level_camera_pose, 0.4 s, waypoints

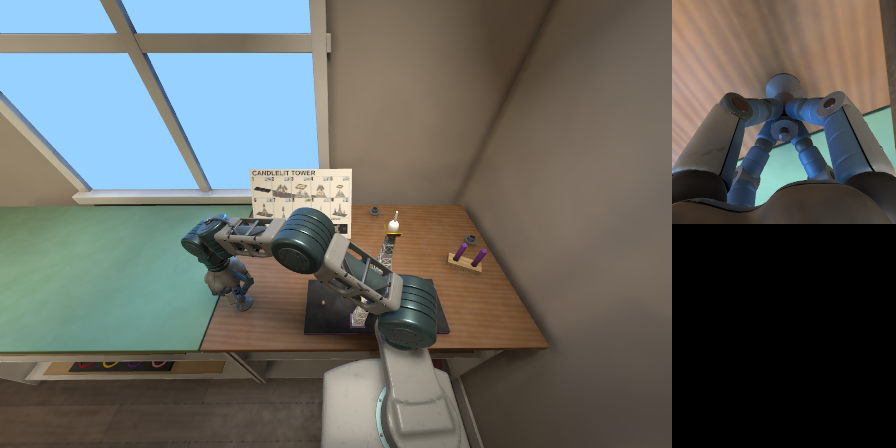R -320 671 355, 0 100 0, -94 0 -34, 11, tips 0 -15 159, 16 0 158, 0 16 158, -16 0 158. Base. Head 0 45. Camera 755, 0 71 71, 100 0 0
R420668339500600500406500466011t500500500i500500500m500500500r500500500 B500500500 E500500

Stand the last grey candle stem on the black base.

R420667339500600500406500466000t500527481i462500471m500464472r538500471
